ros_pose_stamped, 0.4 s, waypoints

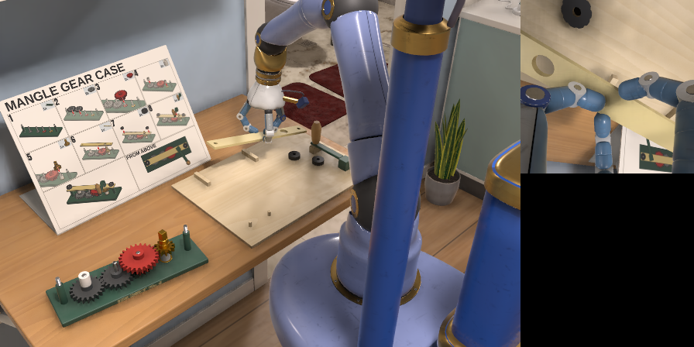R 549 -162 70, 1 12 -99, 3 99 12, 22, tips 0 -11 127, 23 8 131, -22 6 131. Base. Camera -393 658 843, 62 -53 -58, -66 -75 -1
pose: {position: {x: 0.5491, y: -0.1620, z: 0.0703}, orientation: {x: 0.017, y: 0.998, z: 0.058, w: 0.006}}
gripper: {position: 0.0225}
thumb: {thumb_x: 0.0000, thumb_y: -0.0114, thumb_z: 0.1267}
index: {index_x: 0.0226, index_y: 0.0079, index_z: 0.1310}
middle: {middle_x: -0.0215, middle_y: 0.0063, middle_z: 0.1315}
base: {forward: 0.0000, left: 0.0000, turn_left: 0.000}

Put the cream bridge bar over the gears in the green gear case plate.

pose: {position: {x: 0.5415, y: -0.1354, z: 0.0885}, orientation: {x: 0.015, y: 0.998, z: 0.059, w: 0.005}}
gripper: {position: 0.0080}
thumb: {thumb_x: 0.0000, thumb_y: -0.0116, thumb_z: 0.1274}
index: {index_x: 0.0076, index_y: 0.0046, index_z: 0.1228}
middle: {middle_x: -0.0069, middle_y: 0.0040, middle_z: 0.1229}
base: {forward: 0.0001, left: 0.0001, turn_left: 0.000}
